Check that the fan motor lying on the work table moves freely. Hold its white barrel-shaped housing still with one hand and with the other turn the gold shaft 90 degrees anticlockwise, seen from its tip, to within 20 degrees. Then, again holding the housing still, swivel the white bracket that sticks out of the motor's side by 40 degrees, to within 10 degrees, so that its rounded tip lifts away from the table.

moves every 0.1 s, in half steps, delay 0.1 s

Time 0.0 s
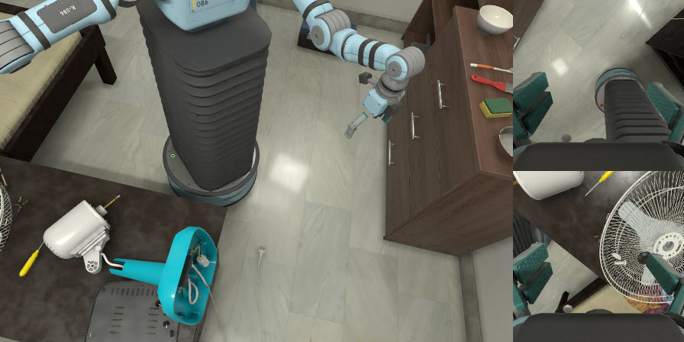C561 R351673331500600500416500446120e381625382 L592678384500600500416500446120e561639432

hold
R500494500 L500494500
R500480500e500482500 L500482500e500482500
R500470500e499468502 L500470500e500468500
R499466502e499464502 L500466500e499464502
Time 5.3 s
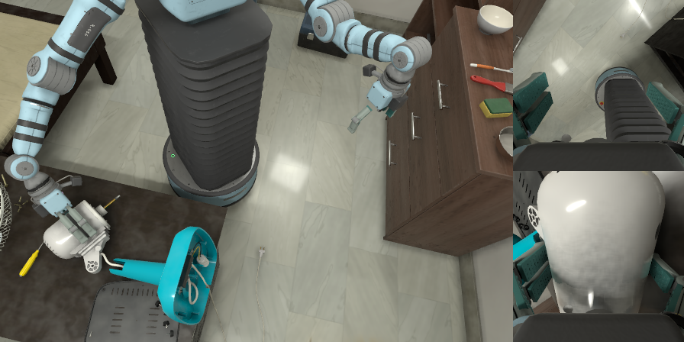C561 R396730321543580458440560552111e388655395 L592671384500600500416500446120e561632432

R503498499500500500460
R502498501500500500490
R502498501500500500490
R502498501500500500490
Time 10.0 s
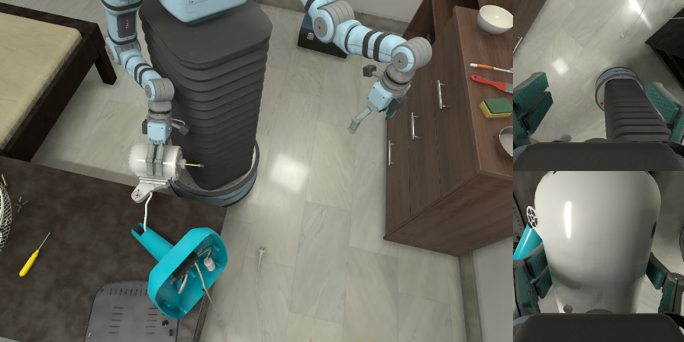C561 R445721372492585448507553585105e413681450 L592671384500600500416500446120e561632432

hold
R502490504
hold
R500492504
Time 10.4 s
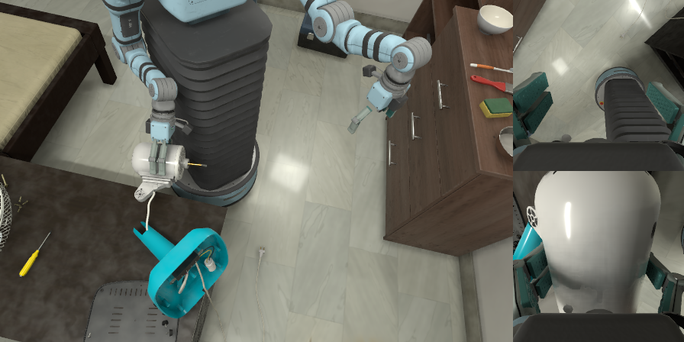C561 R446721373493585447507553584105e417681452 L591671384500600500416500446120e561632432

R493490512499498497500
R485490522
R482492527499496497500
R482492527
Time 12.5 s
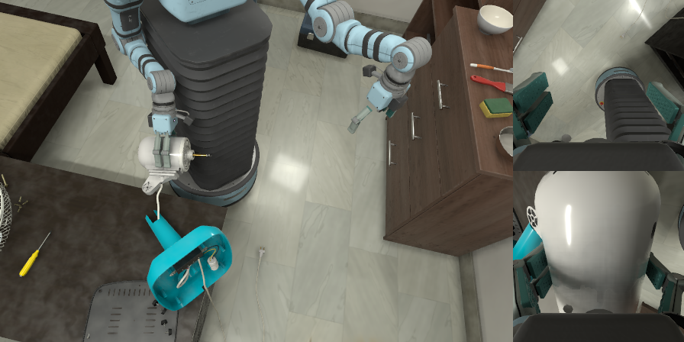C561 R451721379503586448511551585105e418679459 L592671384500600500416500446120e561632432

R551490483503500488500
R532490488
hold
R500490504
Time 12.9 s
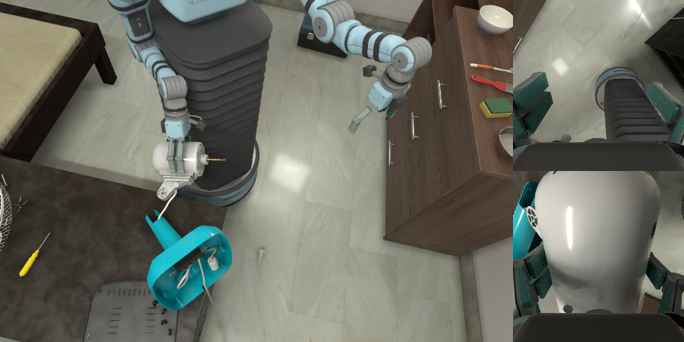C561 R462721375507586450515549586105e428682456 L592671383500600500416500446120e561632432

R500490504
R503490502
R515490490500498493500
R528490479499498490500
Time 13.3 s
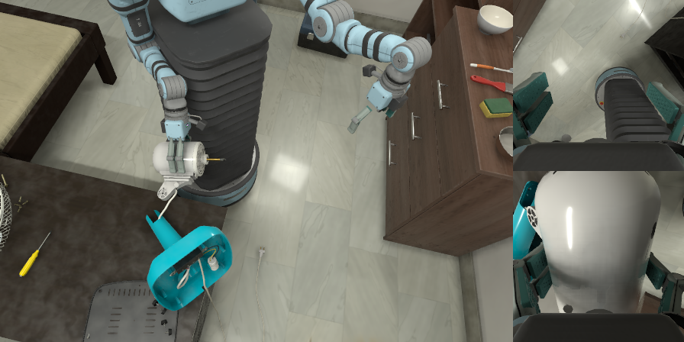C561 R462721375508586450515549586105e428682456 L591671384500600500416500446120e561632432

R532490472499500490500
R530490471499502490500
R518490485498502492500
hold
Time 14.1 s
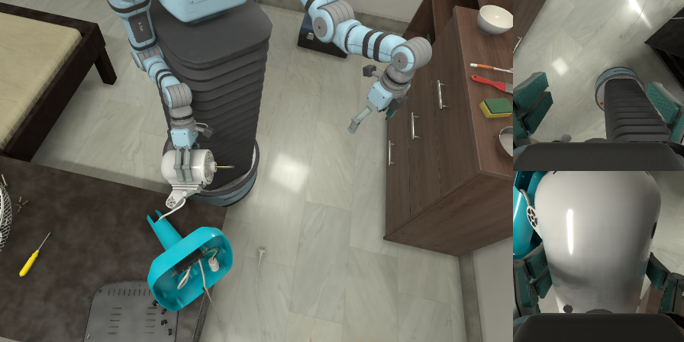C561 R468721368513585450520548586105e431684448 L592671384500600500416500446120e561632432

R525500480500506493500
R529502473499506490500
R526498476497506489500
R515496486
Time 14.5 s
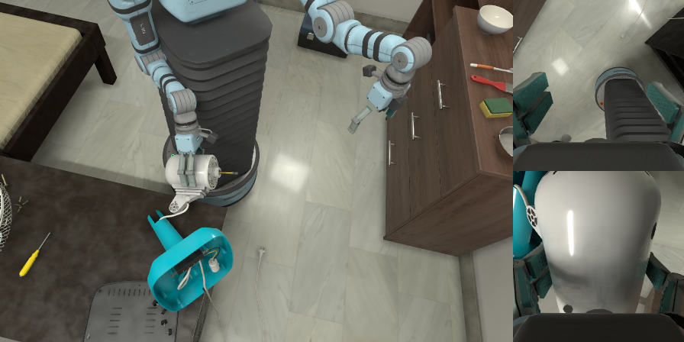C561 R473723364514585449525546585105e434685444 L592671383500600500416500446120e561632432

hold
hold
hold
hold
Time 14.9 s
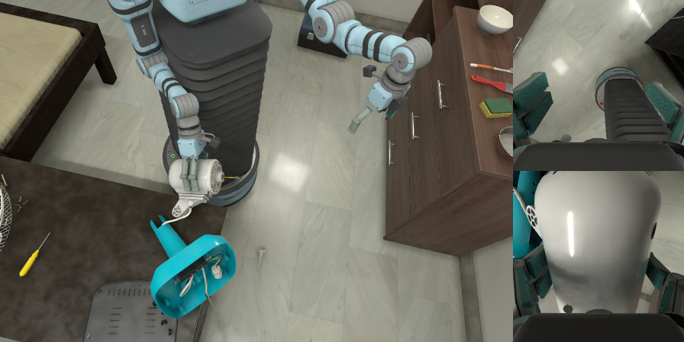C561 R475723362515584449527546584105e435685443 L592671383500600500416500446120e561632432

hold
R501490505
hold
R500490504
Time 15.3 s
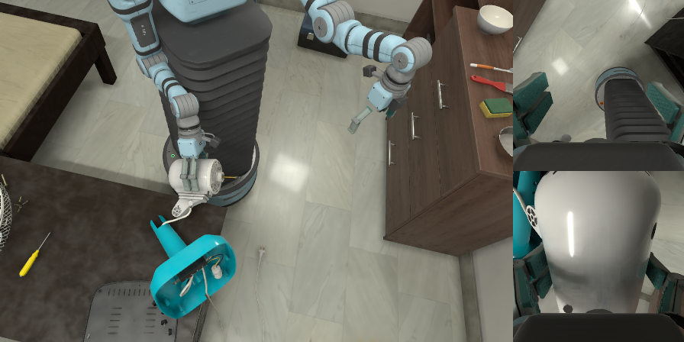C561 R475723362515584449527546584105e436685443 L592671383500600500416500446120e561632432

hold
hold
hold
hold
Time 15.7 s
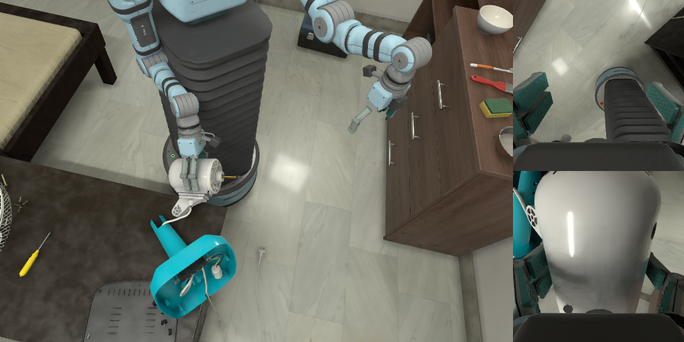C561 R475723362515584449527546584105e435685443 L592671384500600500416500446120e561632432

hold
hold
R497486510502498501500 L483508497496504507460
R491480516507496504500 L464520491494510515460
R490476517509496505500 L445530484491516523460
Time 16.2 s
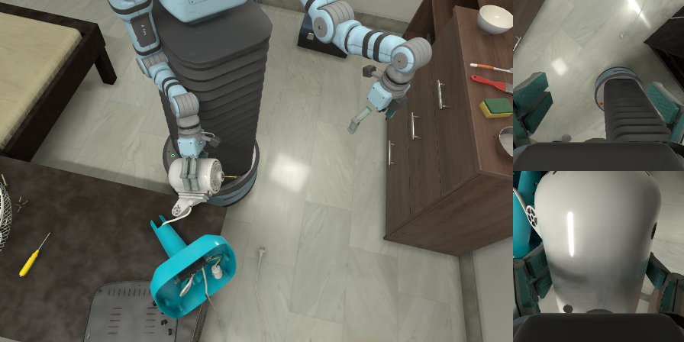C561 R474723363514585449527546585105e436685443 L590672383498600499415498447120e560633432

R492480514507498504500 L431536479491518527460
R495484509504498500500 L422536478489520531460
L421532477488518532460
L419528481487516534478
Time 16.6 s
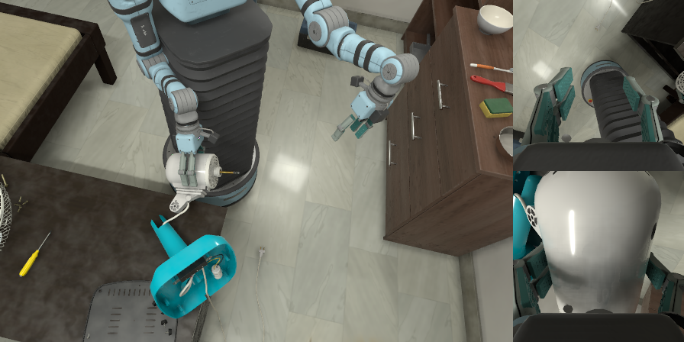C561 R472720365512588455523542588105e436685441 L576680378479598495411479459058e558636432

R501492503498500499500 L419522484486514536500
L418518485486514536500
R500490504 L418514485486512536500
L417510487486510536500
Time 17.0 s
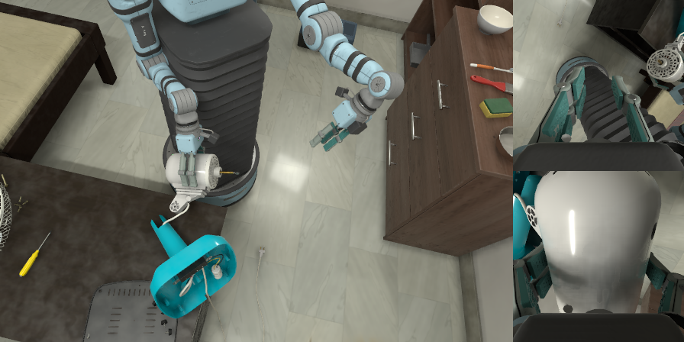C561 R472721365512588455523542588105e436685441 L559685374455589491416455471037e555640432

L421506489486508536500
L423500490485506538500
L422498492487504539500
L428492493487502539500
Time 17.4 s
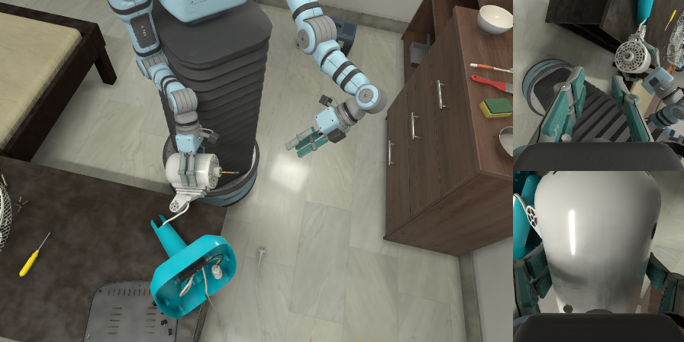C561 R472720365512588455523542588105e436685441 L542687371433573486429432482037e552644432

L432490493487502539500
L435486493488500537500
L437482494488498537500
L446480494489496535500
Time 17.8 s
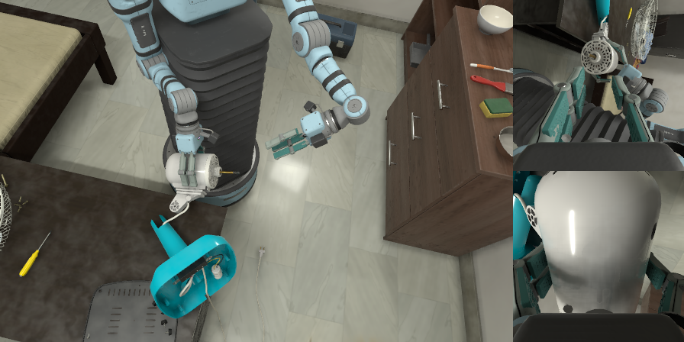C561 R472720365512588455523542588105e436685441 L527685368416551482450414490037e549647433

L456482496491496532500
L467484497494496527500
L476486498495496520500
L487492499
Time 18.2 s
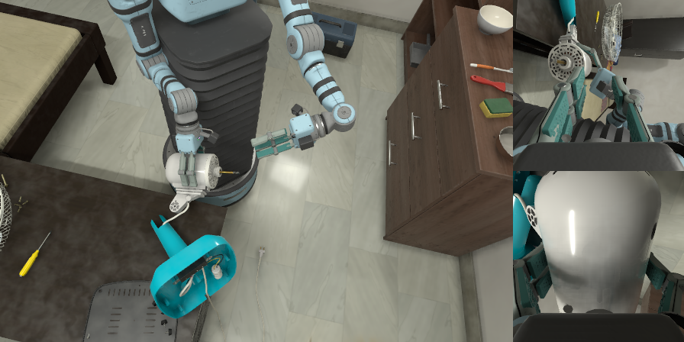C561 R472720365512588455523542588105e436685441 L517682367407530478470405494037e546650433

hold
hold
hold
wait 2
L499498506
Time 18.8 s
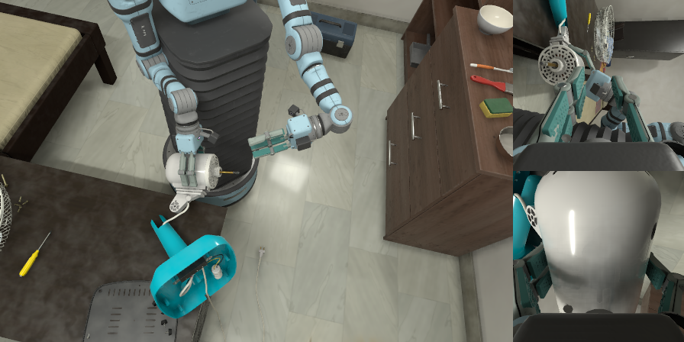C561 R472720365512588455523542588105e436685441 L515681366406526476475403495037e546651434

hold
L500498504499500502500
hold
hold
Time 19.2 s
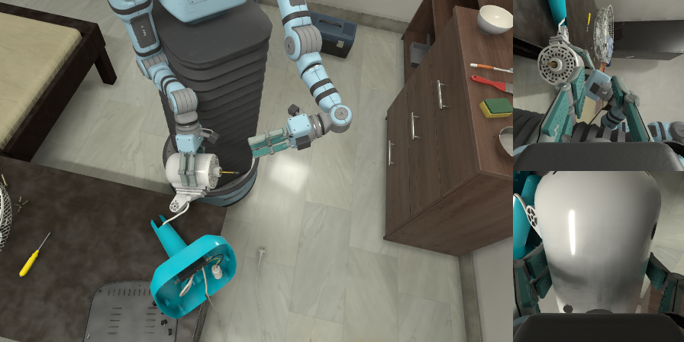C561 R472720365512588455523542588105e436685441 L515681367406525476475403495037e545652434

hold
L499502502
R501488503e506510497 L498508503e500512500
Re507520495 L500514504e499524502
Re507528492 L501520503e499528502
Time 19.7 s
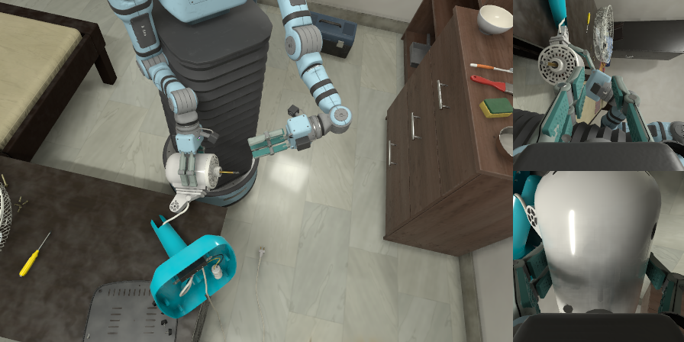C561 R472720365512588455523542588105e436686441 L515682367406525476475403495037e545652434

Re508530491 L501524503e500528500
Re510534490 L501532503e500534500
Re514538487 L501536503e500538500
Re515538486 L499534502e500538500
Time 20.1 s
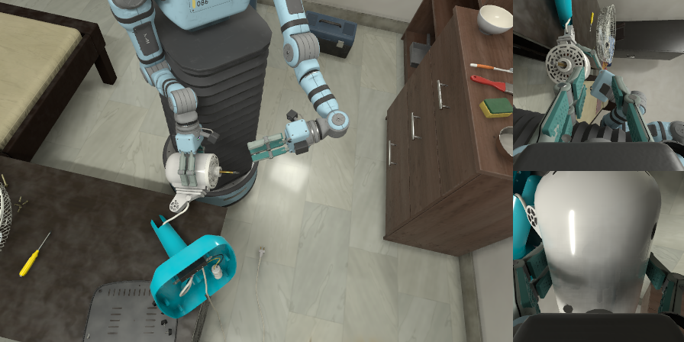C561 R472720365512588455523542588105e438692440 L515688367406525476475403495037e545659434

Re511528488 Le499524497
Re510530490 Le501520494
Re510530490 Le502520492
Re510530490 L503500499e502520492
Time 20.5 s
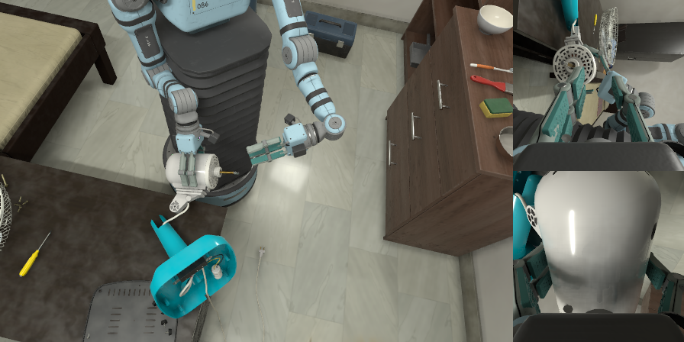C561 R472720365512588455523542588105e438693439 L515692367407525475475403495037e545661435

Re511532488 Le502520492
Re511532488 Le502520492
Re511532488 Le502520492
Re511532488 Le502520492
Re511532488 Le502520492
Re511532488 Le502520492
Re511532488 Le502520492
Re511532488 Le502520492
Re511532488 Le502520492
Re511532488 Le502520492
Re511532488 Le502520492
Re511532488 Le502520492
L501498503500500500500
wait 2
R500490504 L499502502
Re504508498 L499508502e500510500
Re508518493 L500514504e499522502
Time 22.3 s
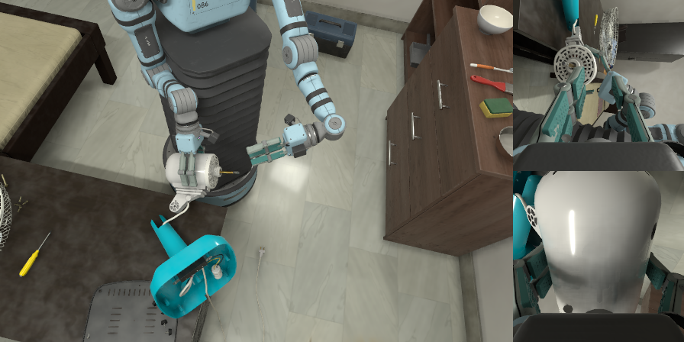C561 R472720365512588455523542588105e438693439 L515693367407525474475403495037e545661435

Re513530489 L501522503e500532500
R500488504e511518493 Le505504491
Re519544483 L502518501e501538494
R501492503e514528487 L502518501e502522497
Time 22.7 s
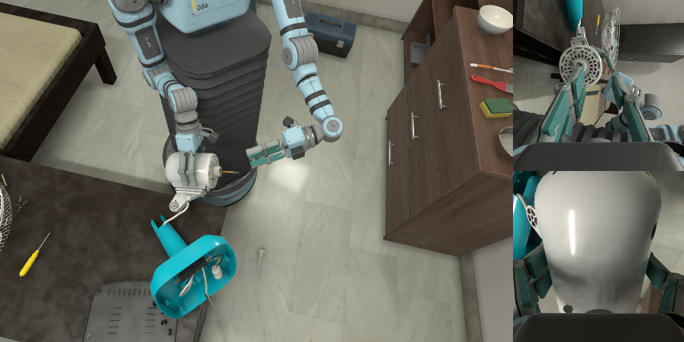C561 R472720365512588455523542588105e439694439 L515696367407526474475403495037e545662435

Re517534482 L500522500e504522493
Re512526486 L500520500e502520497
Re516534479 L502522501e501532498
Re522552474 L501534503e495562504
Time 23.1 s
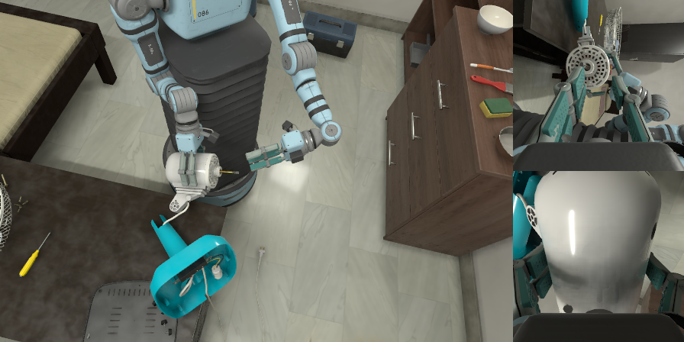C561 R472720365512589455523542588105e441699437 L515701367407526474475403495037e545666434

Re523546472 L501534503e494558506
Re521538475 L499530502e497544501
R502492501e517520482 L499524502e502518497
Re518522480 L499518502e501522498
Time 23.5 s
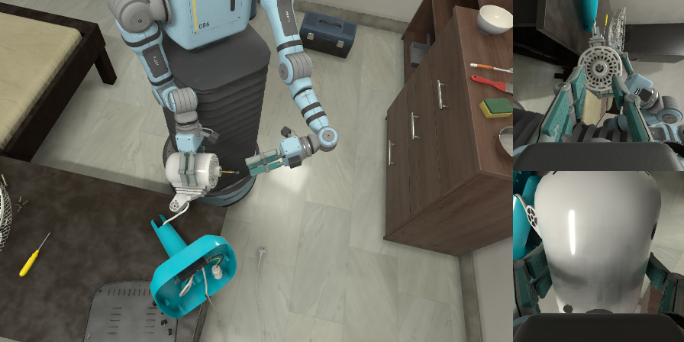C561 R472720365512588455523542588105e444707433 L515708367407526474475403495037e545677435

L501514503e500526500
hold
hold
hold
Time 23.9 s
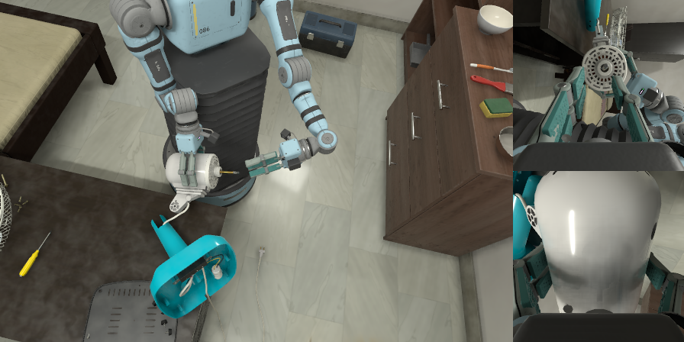C561 R473720365512588455523542588105e446711430 L515711367407526475475403495037e545680435

hold
L484496495499500502500
L468492488501500503500
L461494487501500503500
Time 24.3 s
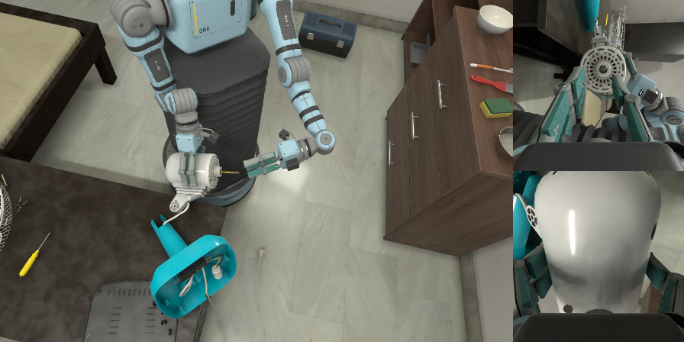C561 R473720365512588455523542588105e446711430 L513710366406525475476403495037e544680435

L460500489
L466504492
L469506494
L475504495
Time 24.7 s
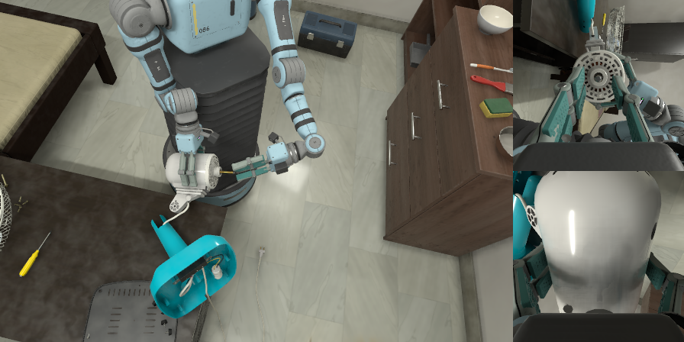C561 R472720365512588455523542588105e446711430 L504711363406524475477403495037e540679433

L480504495
L489502498
hold
hold
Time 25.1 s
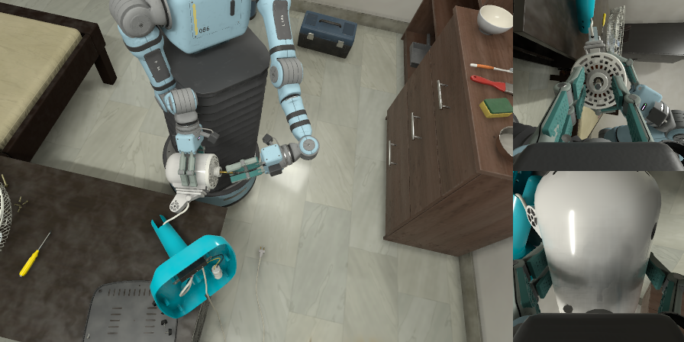C561 R472720365512588455523542588105e446711430 L501712362406524475477403495037e538678431

L501498503500500500464
hold
hold
hold
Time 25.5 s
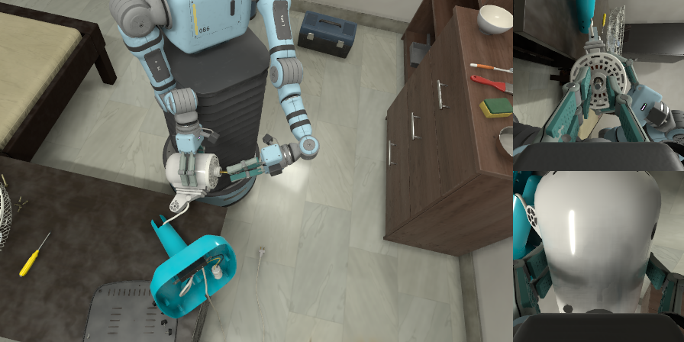C561 R472720365512588455523542588105e446711430 L501711362406524475477403495012e538678432

hold
L501500503500500500500
hold
hold
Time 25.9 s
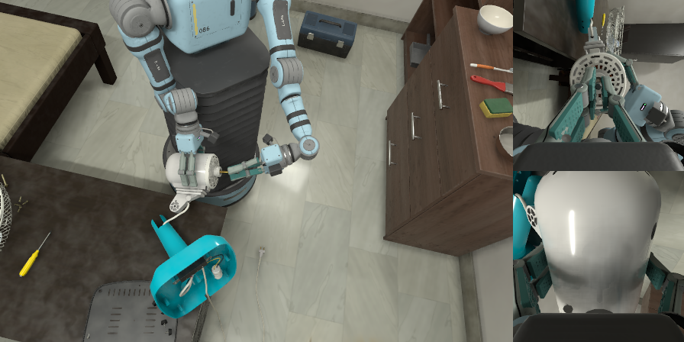C561 R472720365512588455523542588105e446711430 L501712362406523475478403494007e538678432

L501498503514496496500
L501498503529494494500
L499498502534492494500
R498490503 L499498502534492494500
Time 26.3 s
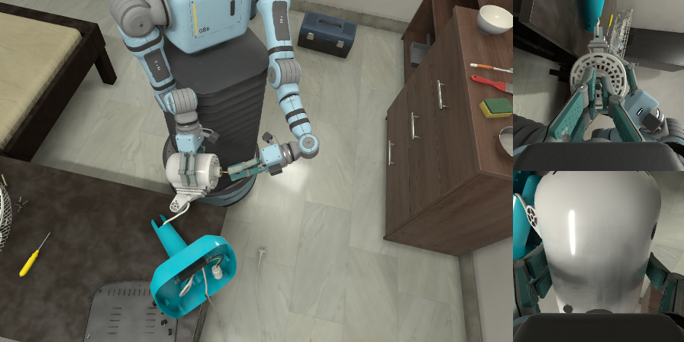C561 R473720365512588455524542588105e446711431 L501711362408529476475405480007e536680432

L502496501534492494500
L502498501534492494500
L502498501534492494500
L501498503534492494500
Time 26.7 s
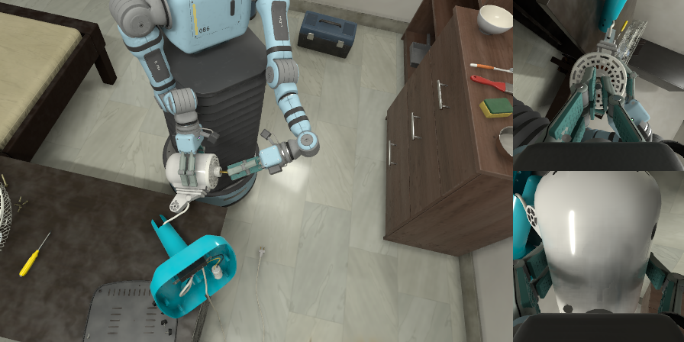C561 R473720365512588455524542588105e446711430 L501711362410538479474414455007e535679432

L501496503534492494500
L501496503534492494500
L502496501534492494500
L502498501532494493500
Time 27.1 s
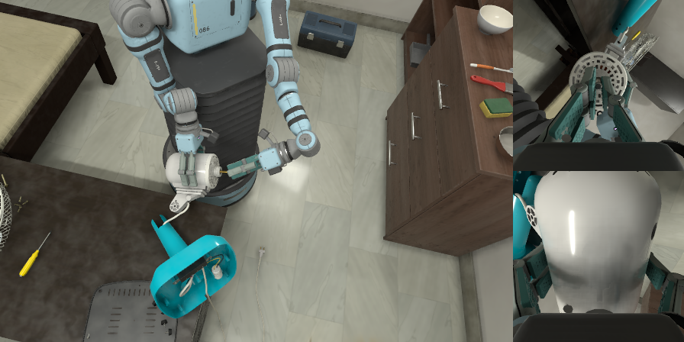C561 R472720365513588455523542588105e446711430 L501711362413547484475430433007e534676429

L501498503521496496500
hold
hold
L501498503498502499520
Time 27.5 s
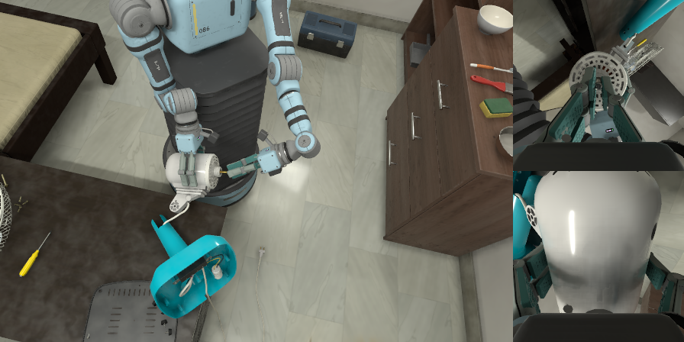C561 R472720365513588455523542588105e446711430 L501711362414550488475439424007e535671427

L501496503497504498500
L501496503486506501500
L501498503472508505500
L501500503466508506500
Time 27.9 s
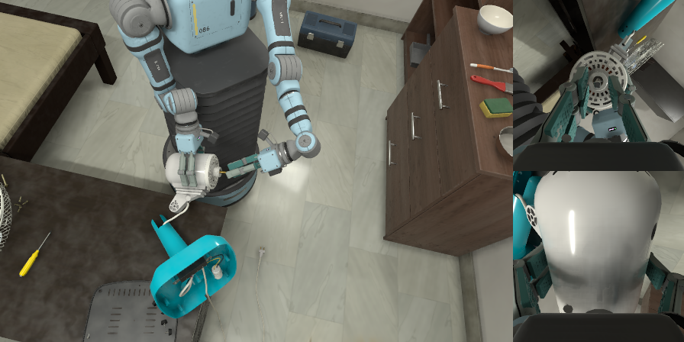C561 R472720365512588455523542588105e446711430 L501711362414549487474434430027e535671427

L501500503465508505500
L500500504465508505500
L500500504464508507500
L500500504465508508500
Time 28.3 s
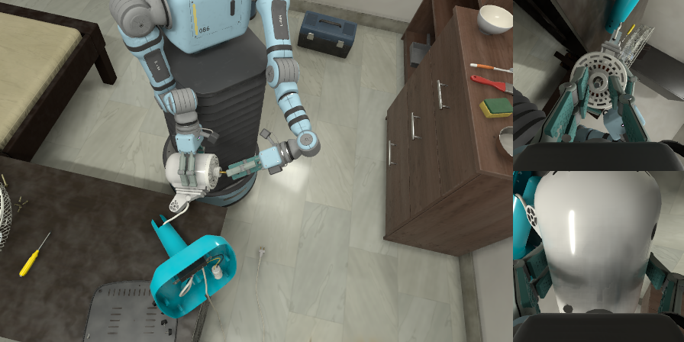C561 R472720365512588455523542588105e446711430 L501711362411541480473417451027e535677430

L501500503466508506500
L501500503465508505500
L501500503465508505500
L501500503466508506500
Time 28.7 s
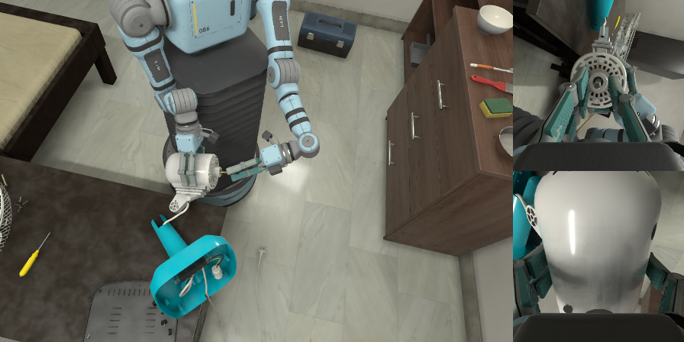C561 R472720365512588455523542588105e446711430 L501711362408531477474406476027e536679432

L501498503468506507500
L501498503479504504500
hold
hold
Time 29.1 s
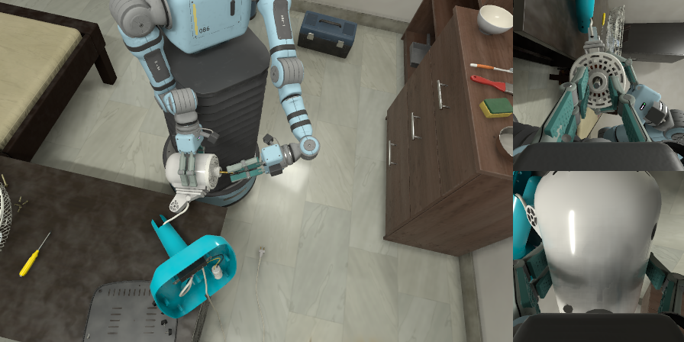C561 R472720365512588455523542588105e446711430 L501711362406523475477403495027e538678431

L502498501501500498473
hold
hold
hold
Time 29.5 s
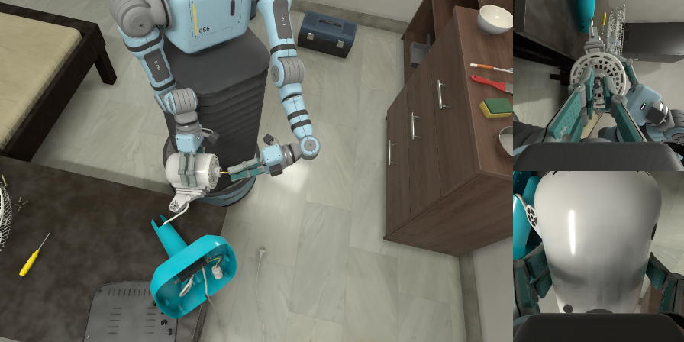C561 R472720365512588455524542588105e446711430 L501711362406524475476403494007e539677431

hold
hold
L499500502498500499500
hold
hold
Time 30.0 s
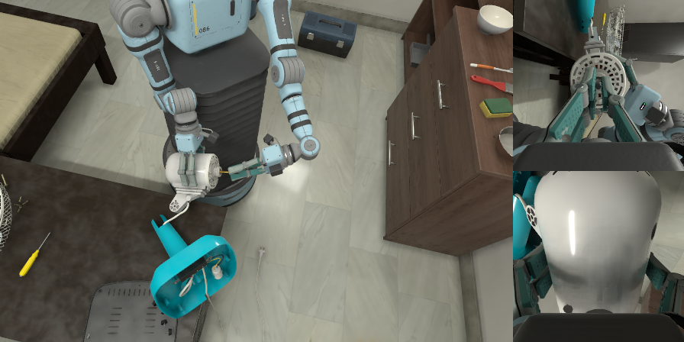C561 R472720365513588455524542588105e445711430 L501711362406524475477403494007e539677431

L499498502514496496500
L496498502529492494500
L496500502535490492500
L496500502534492494500
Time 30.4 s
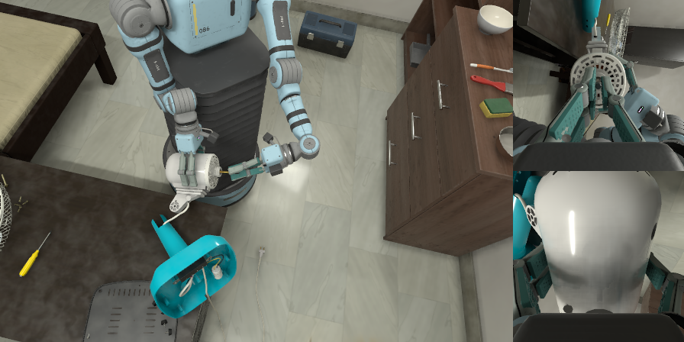C561 R472720365513588455524542588105e445711430 L501711362407528475475404484007e537680432

L497498501534492494500
L497498501534492494500
L497498501534492494500
L496498502534492494500
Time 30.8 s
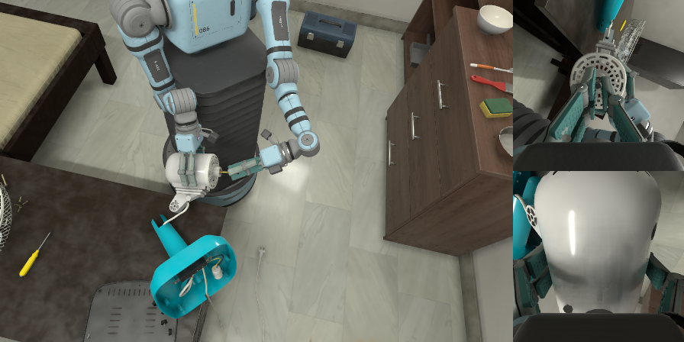C561 R472720365513588455524542588105e445711430 L501711362410538478474413458007e535680432

L496498502536492493500
L496498502536492493500
L497498501535494492500
L499498502532494493500
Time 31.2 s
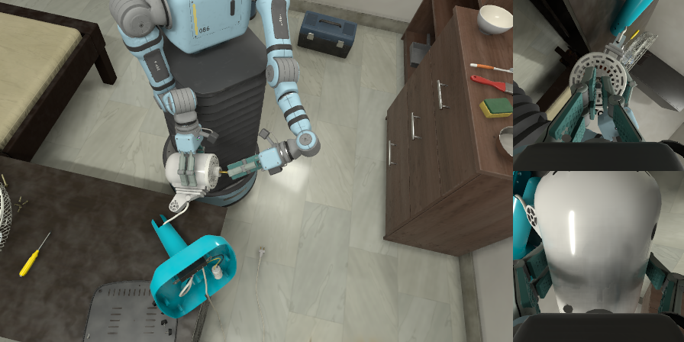C561 R472720365513588455524542588105e445711430 L501711362413546483474428435007e535676429

L498498503519496495500
hold
hold
L498500503500502500529
